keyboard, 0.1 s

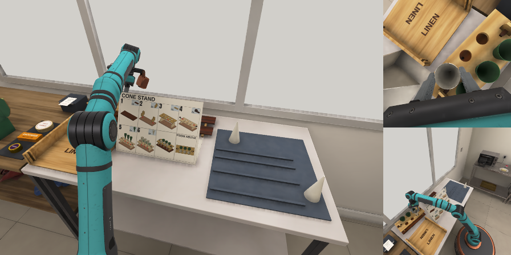R -375 530 974, -31 92 -24, -59 1 81, 55. Camera 700, 0 61 79, 100 -1 0

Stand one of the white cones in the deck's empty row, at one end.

> f6 x4
